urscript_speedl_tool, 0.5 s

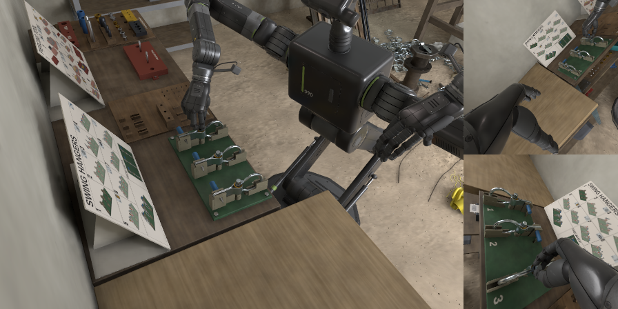R -81 782 913, 0 100 0, -30 1 -95, 3, tips 15 39 124, 24 56 126, 5 57 125, -10 43 56, -22 42 51. L 382 549 583, 0 100 0, 98 0 22, 96, tips 15 12 123, 21 -106 124, 4 -106 125, -13 -107 122, -28 -104 102. Base. Camera 861, 2 71 71, 100 -2 0

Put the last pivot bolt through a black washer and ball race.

speedl(in_tool([0.002, 0.002, 0.000, 0.01, 0.00, 1.77]), a=5) # right
rq_move(255) # right
set_thumb([0.000, 0.000, 0.000]) # right
set_index([0.000, 0.000, 0.000]) # right
set_middle([0.000, 0.000, 0.000]) # right
set_ring([0.000, 0.000, 0.000]) # right
set_little([0.000, 0.000, 0.000]) # right
speedl(in_tool([0.000, 0.000, 0.000, 0.00, 0.00, 0.00]), a=5) # left
rq_move(0) # left
set_thumb([0.000, 0.000, 0.000]) # left
set_index([0.000, 0.000, 0.000]) # left
set_middle([0.000, 0.000, 0.000]) # left
set_ring([0.000, 0.000, 0.000]) # left
set_little([0.000, 0.000, 0.000]) # left
set_base([0.000, 0.000, 0.000])
